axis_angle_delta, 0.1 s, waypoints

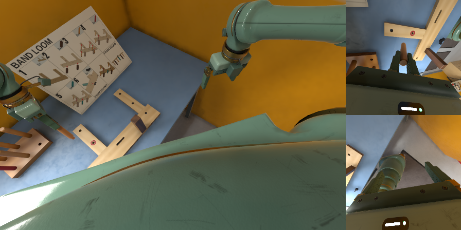R 351 -258 230, -2 0 -100, 1 -100 0, 110. L 389 372 160, -35 -7 -93, -77 -54 33, 18. Base. Camera 110 4 629, 37 -13 -92, -30 -95 2

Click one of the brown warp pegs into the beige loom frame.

right position: 0.1 0.0 0.0; rotation: 0.89 0.24 -0.38 0.3
left position: 0.3 -4.0 0.3; rotation: -0.08 -0.94 0.34 1.4; gripper: 0.0
base: 0.0 0.0 0.0
